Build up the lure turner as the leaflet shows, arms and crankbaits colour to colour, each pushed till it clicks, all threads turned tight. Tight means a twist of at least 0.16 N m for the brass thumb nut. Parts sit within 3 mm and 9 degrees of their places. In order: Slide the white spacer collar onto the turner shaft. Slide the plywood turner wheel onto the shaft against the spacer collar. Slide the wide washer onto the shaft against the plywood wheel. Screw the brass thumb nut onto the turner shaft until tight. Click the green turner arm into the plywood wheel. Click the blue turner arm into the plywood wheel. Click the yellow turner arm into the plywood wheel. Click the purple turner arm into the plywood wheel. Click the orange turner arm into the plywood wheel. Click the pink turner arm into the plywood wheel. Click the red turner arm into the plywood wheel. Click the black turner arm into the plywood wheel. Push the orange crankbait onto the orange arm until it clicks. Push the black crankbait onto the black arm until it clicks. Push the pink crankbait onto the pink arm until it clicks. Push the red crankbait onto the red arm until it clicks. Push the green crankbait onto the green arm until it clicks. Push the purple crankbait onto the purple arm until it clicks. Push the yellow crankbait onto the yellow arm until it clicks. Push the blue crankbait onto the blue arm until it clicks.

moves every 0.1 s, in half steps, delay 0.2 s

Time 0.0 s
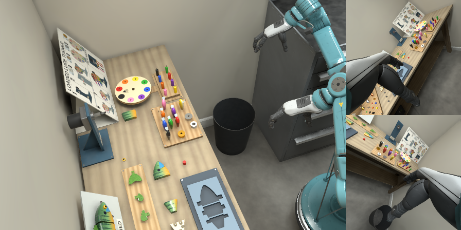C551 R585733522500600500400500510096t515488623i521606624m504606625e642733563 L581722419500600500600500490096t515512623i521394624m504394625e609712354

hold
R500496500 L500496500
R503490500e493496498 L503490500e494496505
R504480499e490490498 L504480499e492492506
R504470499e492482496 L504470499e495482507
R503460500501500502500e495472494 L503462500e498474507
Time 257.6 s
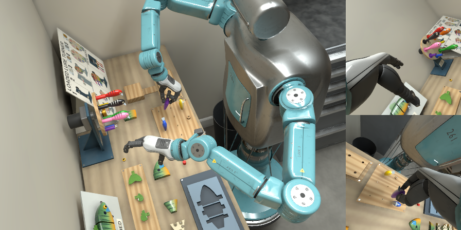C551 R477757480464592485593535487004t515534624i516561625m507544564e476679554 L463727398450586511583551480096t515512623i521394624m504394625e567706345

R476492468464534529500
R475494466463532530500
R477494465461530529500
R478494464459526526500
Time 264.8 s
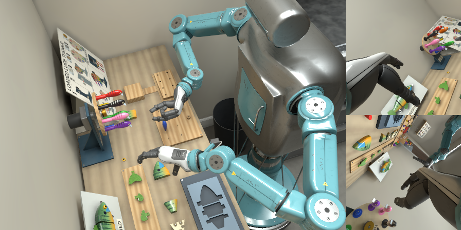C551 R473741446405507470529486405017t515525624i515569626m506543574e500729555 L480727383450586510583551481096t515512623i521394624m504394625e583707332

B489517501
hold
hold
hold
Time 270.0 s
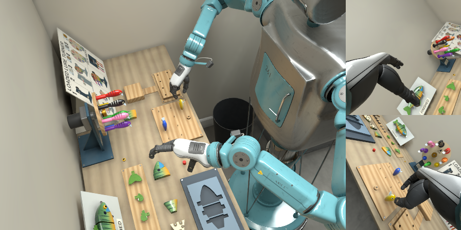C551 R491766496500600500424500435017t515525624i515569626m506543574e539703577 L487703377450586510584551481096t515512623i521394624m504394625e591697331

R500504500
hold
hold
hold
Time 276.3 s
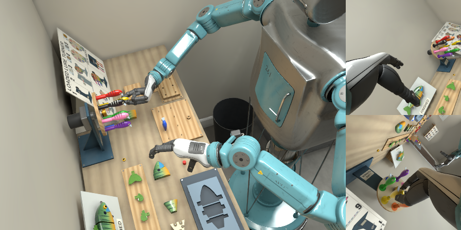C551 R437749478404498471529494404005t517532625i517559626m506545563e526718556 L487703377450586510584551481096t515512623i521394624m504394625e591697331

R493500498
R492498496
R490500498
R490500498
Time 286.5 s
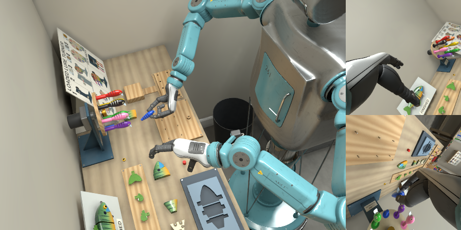C551 R463755463409534476536537414005t515531624i516558625m507545563e522710558 L487702377450586510584551481096t515512623i521394624m504394625e591697331

R484506500471512515500e594612470
R476506496464516519500e598606449
R465510495462516520500e578586437
R456512490464514519500e542558435
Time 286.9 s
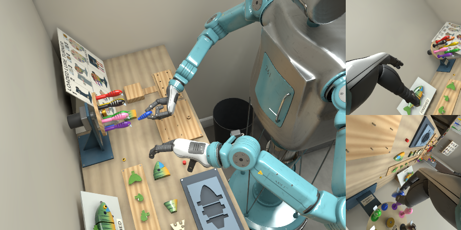C551 R459755462404519479525522406005t515531624i516558625m507545563e540732553 L487702377450586510584551481096t515512623i521394624m504394625e591697331

R448512483469510515500e505532439
R444512478476506512500e477512449
R449508482483504508500e464498462
R460506489489502506500t503513496e466492476
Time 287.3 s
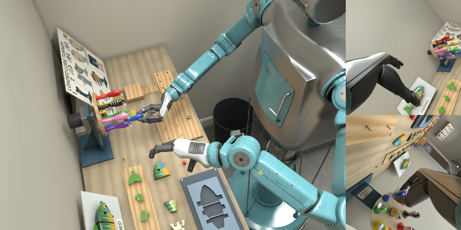C551 R449757460402504483517502401005t515531624i516558625m507545563e543740541 L487703377450586510584551481096t515512623i521394624m504394625e591697331

R477502493e476490486
R489502496498500501500e488494494
hold
hold
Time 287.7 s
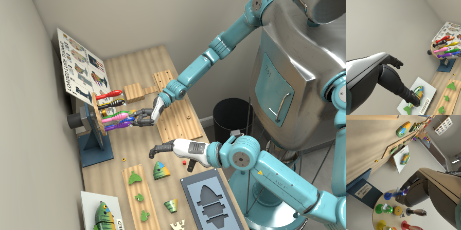C551 R443758458401500484516498401005t516531624i516558625m507545563e537738537 L487702377450586510584551481096t515512623i521394624m504394625e591697331

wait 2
R499500498499500498500
R499500496493502495500
R497500493491504492500
R497500493490504490500
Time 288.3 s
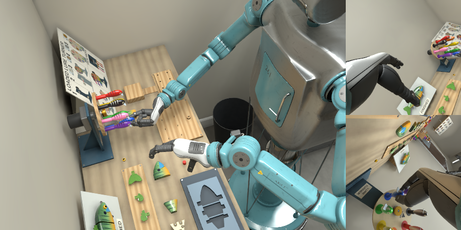C551 R443758458401501484516497401005t516531624i516558625m507545563e537738537 L487702377450586510584551481096t515512623i521394624m504394625e591697331

R497498493490502490500
R495498494493502495500
R492498496
R490500498
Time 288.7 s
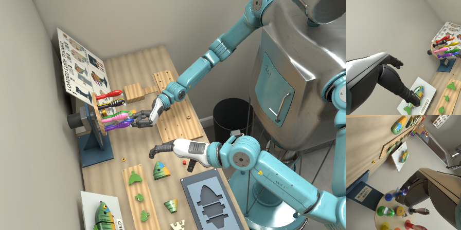C551 R442758456401506486513489401005t516531624i516558625m507545563e537739534 L487702377450586510584551481096t515512623i521394624m504394625e591697331

R490500498
R492502499
R493500498
hold
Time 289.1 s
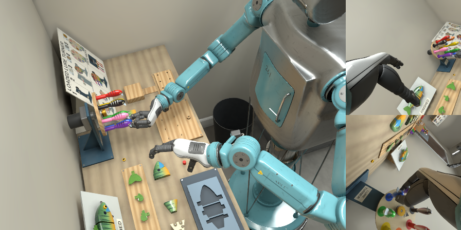C551 R440758456401506487512488401005t516531624i516558625m507545563e536739534 L487703377450586510584551481096t515512623i521394624m504394625e591697331

hold
hold
R496500498t501517495i503483494
R490500498t502528489i505473487
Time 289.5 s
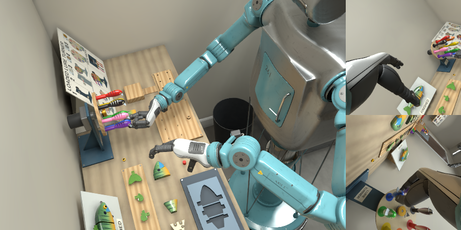C551 R440758455401506487513489401005t516531624i516558625m507545563e535738533 L487703377450586510584551481096t515512623i521394624m504394625e591697331

R487500497t504533485i507468483
R487500497t504533485i506467483
R483500498
R477498498
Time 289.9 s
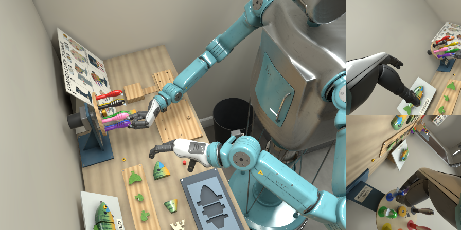C551 R439758455401506487513489401004t515532624i516558625m507545563e534738533 L488702377449586510584552481096t515512623i521394624m504394625e591697331

R474498500
R472498500i506467481
hold
R472498500
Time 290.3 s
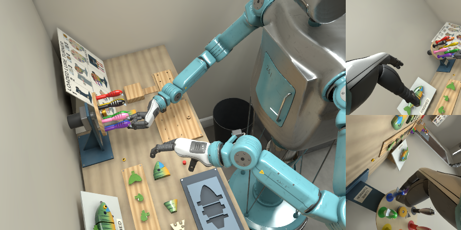C551 R438758455401506486513488402004t515532624i516557625m507545563e533737532 L488702377449586510583552481096t515512623i521394624m504394625e591697331

hold
R473498499
hold
R480498501t502518494i502483493
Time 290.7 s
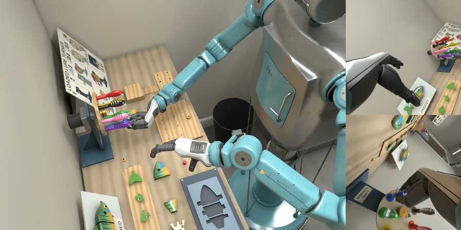C551 R438758455401506486513488402005t514531624i517556625m507545563e532737532 L488702377449586510583552481096t515512623i521394624m504394625e591697331

R494498502t501500500i500500501
R503498503t501499500i501501500
R505498503t501499500i501502500
R508500504t500499499i500502499
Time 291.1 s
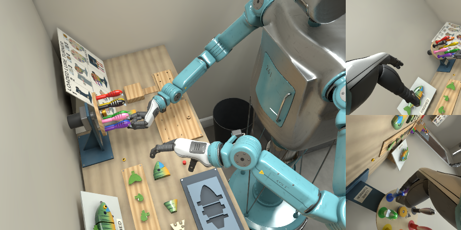C551 R438758455401506487513489401007t514529624i516557625m507545563e534738533 L487702377450586510584551481096t515512623i521394624m504394625e591697331

R510500502t500498500
R514500504t501493500i499510500m500500503
R521500506t501494501i499511501m500500505
R534500511t501496501m500497506
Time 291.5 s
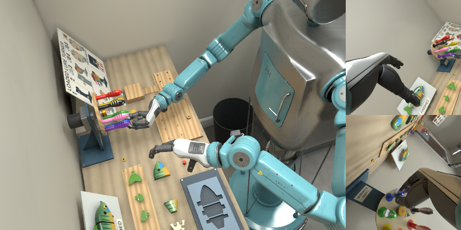C551 R440758455401506487513489401010t514527624i516560625m507545563e536739534 L487702377450586510584551481096t515512623i521394624m504394625e591697331

R547500513t500499500i499504500m499499507
R555500517m499500506
R560500521m500500502
R559500519m500500502
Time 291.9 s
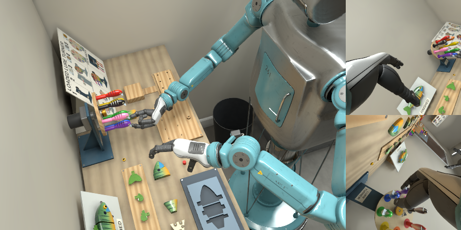C551 R448758458401506487512489401019t515522624i515570625m506543571e545742538 L487702377450586510584551481096t515512623i521394624m504394625e591697331

R552500517
R541500513m500501502
R530500509
R521500506
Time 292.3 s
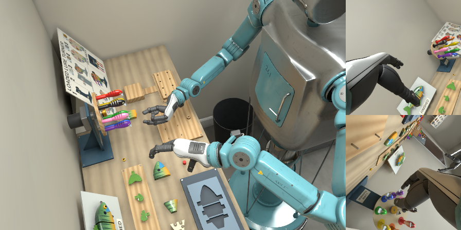C551 R460758462401506487513489401020t515522624i515571625m506543573e556744542 L487702377450586510584551481096t515512623i521394624m504394625e591697331

R511500504
R506500501
hold
R500500500
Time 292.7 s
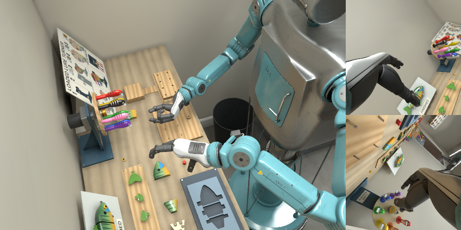C551 R463758463401506487512489401020t515522624i515571625m506544574e559745543 L487702377450586510584551481096t515512623i521394624m504394625e591697331

hold
hold
hold
hold
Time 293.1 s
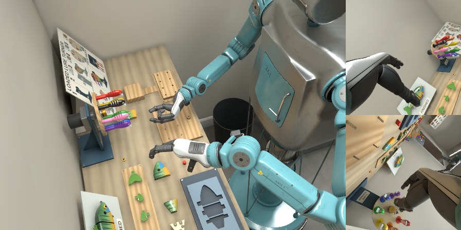C551 R464758463401506487512488401020t515522624i515571625m506544574e559745543 L487703377450586510584551481096t515512623i521394624m504394625e591697331

hold
hold
hold
hold
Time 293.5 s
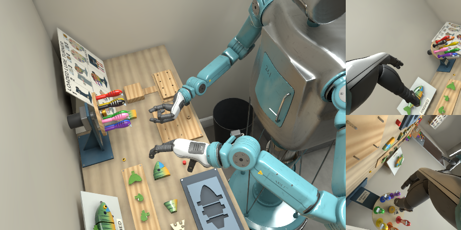C551 R463758463401506487512489401020t515522624i515571625m506544574e559745543 L487703377450586510584551481096t515512623i521394624m504394625e591697331

done
